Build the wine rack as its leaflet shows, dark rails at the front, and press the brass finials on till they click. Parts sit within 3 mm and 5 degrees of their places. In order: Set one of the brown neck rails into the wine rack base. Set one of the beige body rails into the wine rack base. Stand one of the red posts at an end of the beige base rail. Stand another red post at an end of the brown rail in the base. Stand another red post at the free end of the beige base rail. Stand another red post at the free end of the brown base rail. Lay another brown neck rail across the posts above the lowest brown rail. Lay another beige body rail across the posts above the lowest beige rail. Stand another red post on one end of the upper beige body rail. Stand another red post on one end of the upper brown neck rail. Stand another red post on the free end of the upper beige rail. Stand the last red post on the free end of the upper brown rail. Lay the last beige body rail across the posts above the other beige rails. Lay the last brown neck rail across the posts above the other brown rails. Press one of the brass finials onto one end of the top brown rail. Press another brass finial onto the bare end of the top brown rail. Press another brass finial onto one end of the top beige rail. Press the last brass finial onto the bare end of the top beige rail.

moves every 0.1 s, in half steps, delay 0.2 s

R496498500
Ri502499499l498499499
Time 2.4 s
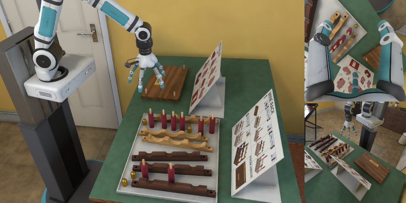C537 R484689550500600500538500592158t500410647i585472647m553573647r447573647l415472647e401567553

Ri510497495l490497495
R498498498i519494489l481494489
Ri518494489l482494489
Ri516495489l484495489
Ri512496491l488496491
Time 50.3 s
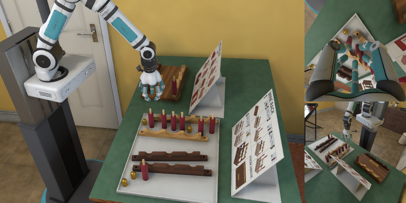C537 R488712545501600500596499471041t500472647i528491647m517523646r483523647l472491647e417575551

R494520495
hold
R496498500
hold
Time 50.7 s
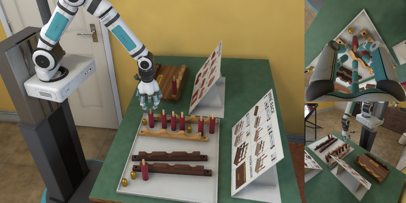C537 R485720540500600500596500472041t500472647i528491647m517523646r483523647l472491647e420578548

R498502500
R498516500
R498532500
R500550498
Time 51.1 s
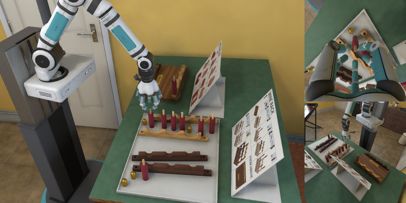C537 R485720540500600500596500472041t500472647i528491647m517523646r483523647l472491647e421578548

R498562498
R498560500
R496548500
R496536500
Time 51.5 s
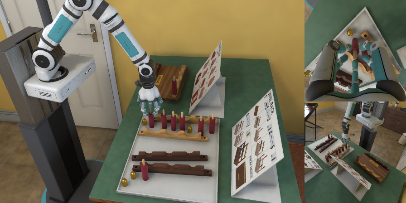C537 R485730540500600500596500472041t500472647i528491647m517523646r483523647l472491647e427584547

R496528498
R498514498
hold
R498498500
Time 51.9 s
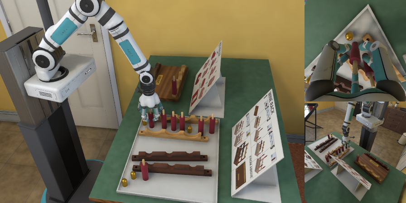C537 R485739540500600500596500472041t500472647i528491647m517523646r483523647l472491647e433589546

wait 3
Rt500504500i497501500m498498501r502497500l504501500
Rt500507500i493502500m496495501r504494500l507502500
Rt500510500i491503500m494493500r506492500l510503500
Rt500505500m496495500r503496500l506502500
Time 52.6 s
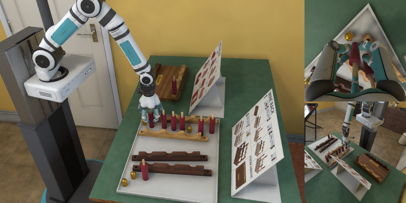C537 R485740540500600500596500472040t500472647i527491647m517522646r483522647l473491647e433589546

Rt500505500i495502500m496495500r504495500l506502500
Rt500506497i492503496m495493496r506492496l509503496
Rt500518490i477507485m485480484r515479484l524508484
Rt500520487i474508481m483477480r517477480l527509480
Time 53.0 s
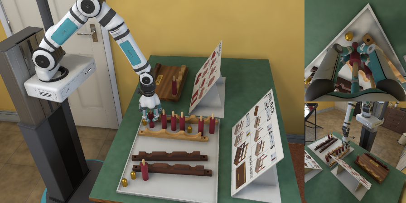C537 R485740540500600500596500472026t500480647i519494647m512517648r488517647l480494648e433589546

R498488502t500517490i478507486m486481485r514480484l524508484
R497470506i479507487r513481486l522507486
R493454523
R490446553500498500500r514480485l523507485
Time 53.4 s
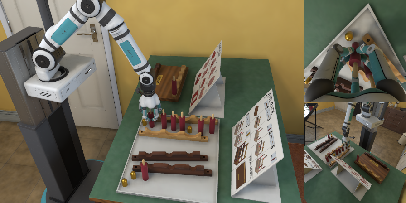C537 R485739540500600500596500472022t500482646i518494646m511515646r489516646l482494646e433589547

R489452581
R489466599
R486478607
R484482607t500519489i476508484m484479483r516478482l526508482
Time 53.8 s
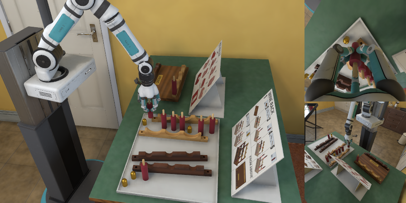C537 R484729551500600500596500473022t500482646i518494646m511515646r489516646l482494646e426582553

R486484607t500521487i473509481m483476480r517475479l528509479
R486484607500498500500t500523485i471509478m481474477r519473476l531510476
R485484609
R485484609t500521487i473508481m483477480r517475480l528509480
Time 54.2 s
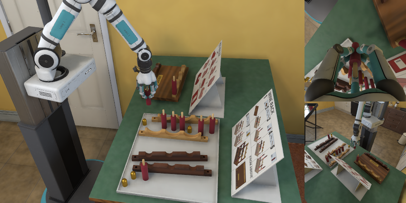C537 R481726575500600499596500473021t500482646i518494646m511515646r489515646l482494646e423580564

R486484605t500518489i477507485m485480484r515479483l524508483
R484484601t500520487i474508482m483477481r517476480l528509480
R486486587t500519489i476508484m484478483r516477482l526508482
R491490563502498500500t500520487i474508482m483477481r517475480l528509480
